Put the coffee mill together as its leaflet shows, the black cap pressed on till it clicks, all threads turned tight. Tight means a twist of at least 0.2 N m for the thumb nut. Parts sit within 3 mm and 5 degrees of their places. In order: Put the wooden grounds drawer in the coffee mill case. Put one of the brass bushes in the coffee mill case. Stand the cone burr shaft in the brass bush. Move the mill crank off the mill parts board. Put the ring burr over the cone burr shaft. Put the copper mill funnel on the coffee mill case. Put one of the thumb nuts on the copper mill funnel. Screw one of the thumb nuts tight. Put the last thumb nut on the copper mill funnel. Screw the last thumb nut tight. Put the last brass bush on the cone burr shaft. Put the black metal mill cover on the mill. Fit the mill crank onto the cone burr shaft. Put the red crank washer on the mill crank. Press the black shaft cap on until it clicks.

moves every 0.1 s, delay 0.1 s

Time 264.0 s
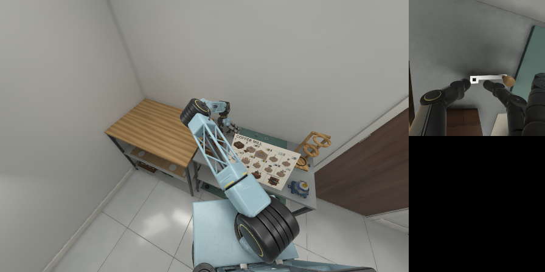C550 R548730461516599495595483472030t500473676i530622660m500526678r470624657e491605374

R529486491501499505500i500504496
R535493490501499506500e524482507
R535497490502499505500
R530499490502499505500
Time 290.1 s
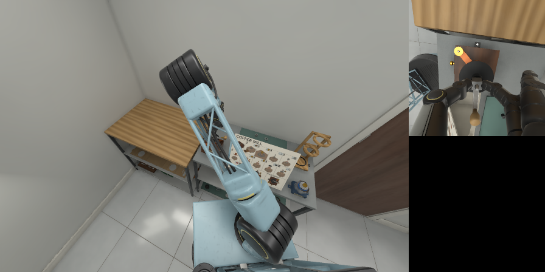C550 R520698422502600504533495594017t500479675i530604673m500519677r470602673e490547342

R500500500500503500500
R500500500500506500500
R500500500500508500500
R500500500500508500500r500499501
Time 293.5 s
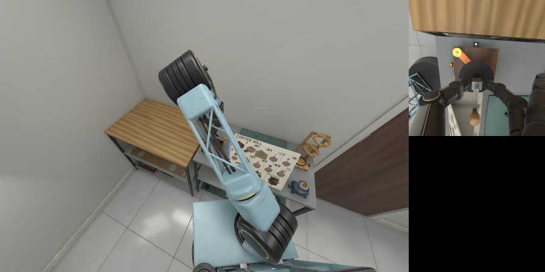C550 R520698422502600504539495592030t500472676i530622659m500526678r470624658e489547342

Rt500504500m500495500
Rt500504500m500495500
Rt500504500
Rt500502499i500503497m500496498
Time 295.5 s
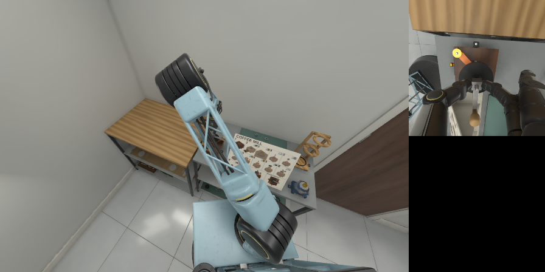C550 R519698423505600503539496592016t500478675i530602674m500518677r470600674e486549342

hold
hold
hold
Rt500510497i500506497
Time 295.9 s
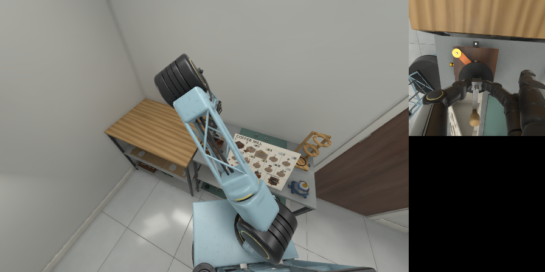C550 R519698423505600503539495592016t500479675i530602674m500518677r470595676e486549342

Rt500505499i500503498m500493498
Rt500499500i500499500m500500501
Ri500496502m500501500
Ri500499501
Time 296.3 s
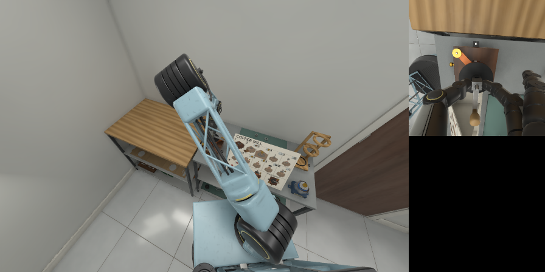C550 R519698423505600503539495592019t500478676i530603673m500520678r470595676e486549342

Rt500499500m500500499
Rt500498500i500503499m500502500r500504498
Rt500494500i500505497m500505500r500509496
Ri500513491m500506500r500516491
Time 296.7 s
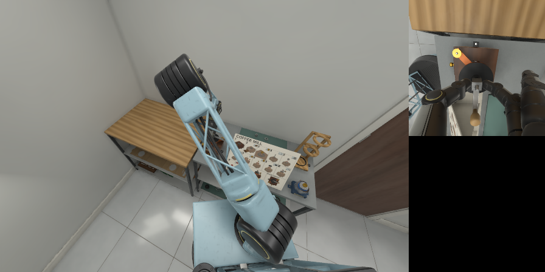C550 R519698423505600503539495592022t500476676i530604673m500521678r470596675e486549342

Rt500496500i500511493m500504500r500516490
Ri500514490r500516489
Ri500511491r500512491
Rr500509494
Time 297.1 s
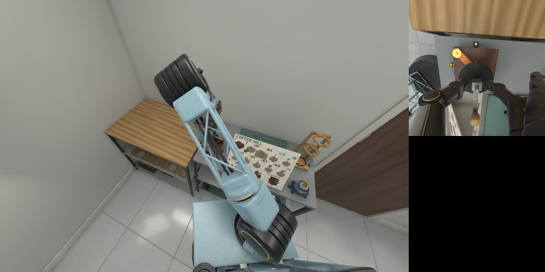C550 R519698423505600503539495592031t500471676i530618663m500526678r470616664e486549342

Ri500505496r500506495
Rr500504497
hold
R500498500i500502498r500504496
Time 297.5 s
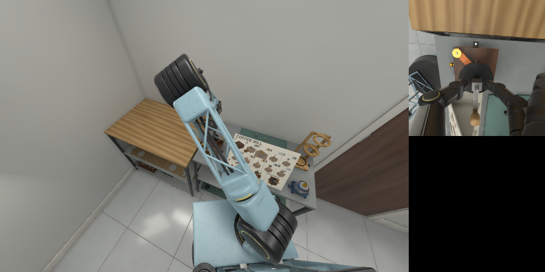C550 R519698423505600503539495592031t500471676i530623659m500526678r470622660e486549342

R500496500r500503497
R500491500
R501486500r500504496e498494493
R501486500i500503497r500504496
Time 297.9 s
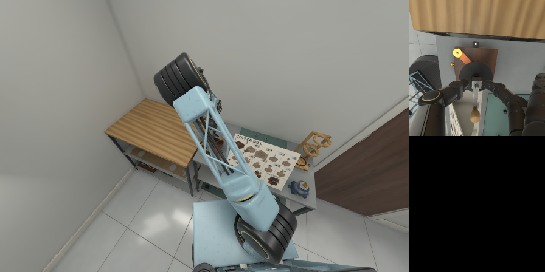C550 R519695423505600503539495592031t500471676i530623659m500526678r470622660e487548341

R500491499
R500496500
Rr500503497
hold
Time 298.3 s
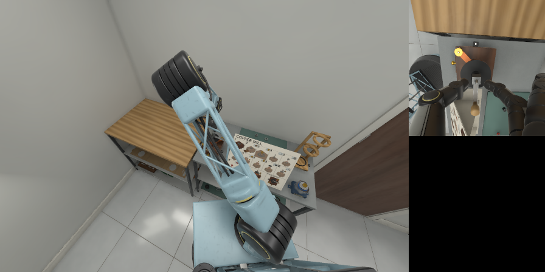C550 R519692423505600503539495592031t500471676i530622659m500526678r470622660e486546339

Rr500503497
Rr500505496
Rt500496502m500505502
Rt500482506m500521505
Rt500461506m500538504r500501499
Rt500448501m500553499
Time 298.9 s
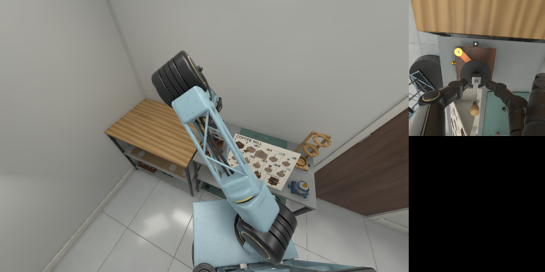C550 R519692423505600503539495592042t500467678i530622659m500533680r470625656e486546339

Rt500455496r500499501
Rt500469494m500528495
Rt500484495
Rt500491497
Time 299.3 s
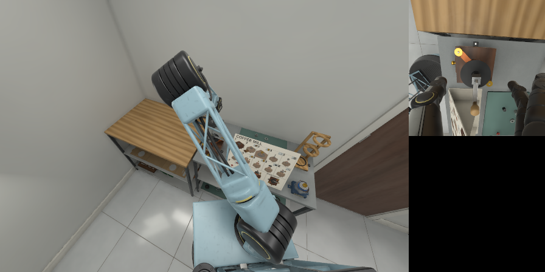C550 R519692423505600503539495592145t500416679i530622659m500585680r470625657e486546339

Ri500502498
R501500501t500501499m500497500
R504500502t500507500m500493500
R512500508t500510500m500490500
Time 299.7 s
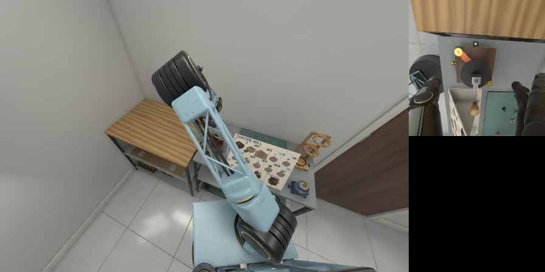C550 R519692423505600503539495592152t500408676i530622660m500589679r470625657e486546339

R523501516t500510499m500490499
R534502524t500509499m500490499
R541502529500500501500t500508499m500490499e522512528
R544502530t500507500m500490500
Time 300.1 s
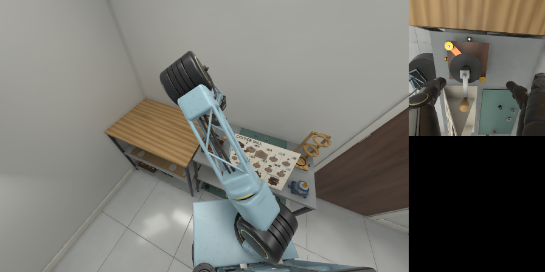C550 R528693429506600503539495592132t500421676i530621660m500576678r470625657e491549345

R545502531t500506500m500490500
R546502529t500507500m500489500
R549502527t500507500m500489500e529514525
R551502521t500508500m500488500e529512522
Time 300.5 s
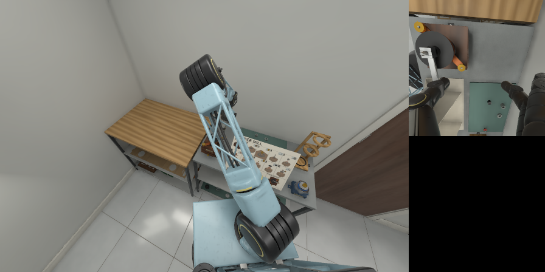C550 R547694442505600502539496592112t500428676i530621660m500563678r470625657e502555358

R552502515t500508500m500488500e531509519
R553502506t500509499m500488497e532504515
R554502499501500501500t500509500m500489492e533501512
R554502492t500509500m500489488e532498509
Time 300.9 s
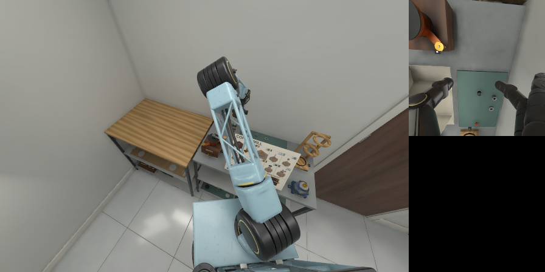C550 R569695449505600502539496592088t500437676i530621660m500549677r470625657e515559367

R553502486t500509500m500490485e531496506
R552502481t500509500m500490490e531495503
R551501479t500510496m500491495e531495502
R551501479501501500500t500511491m500497499e531495502
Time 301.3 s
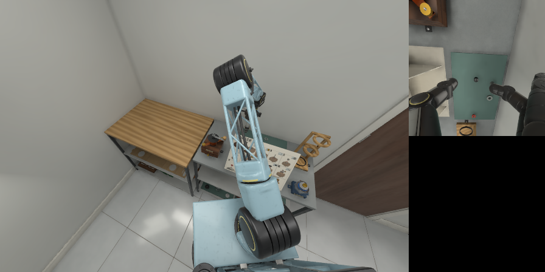C550 R592696444503600503539496592064t500447676i530621660m500534662r470625657e529558370

R551501480t500511486m500497499e532496502
R551503479t500511485m500498499e533499502
R551503478t500510490e533500501
R550502479t500508495m500498500e534501501
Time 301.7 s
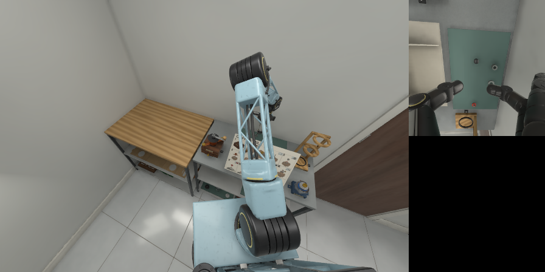C550 R614696435503600504539495592044t500462663i530621660m500529660r470625657e544557371

R550502479t500499504m500498500e534501501
R551503479500500500500t500497504i500501499m500493498r500497503e535503501
R551504479t500497499i500503497m500500501r500500499e536505500
R550508480t500502497m500501500r500500499e537508500
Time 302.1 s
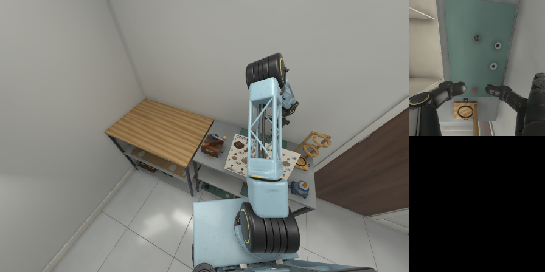C550 R636698427503600504539496592037t500465661i530621660m500526660r470624657e559558372

R548514480501500500500m500503501r500502498e537512501
R543524482e537518504
R537535485t500502500e535524506
R528542489t500503500i500505496e531528507
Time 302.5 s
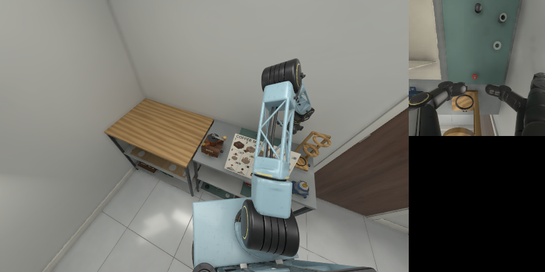C550 R656704418502600504539496592037t500467658i530620661m500527660r470625656e575563373

R518546492t500503500e526530508
R509542496501500500500e519527507
R503534498
R500523499
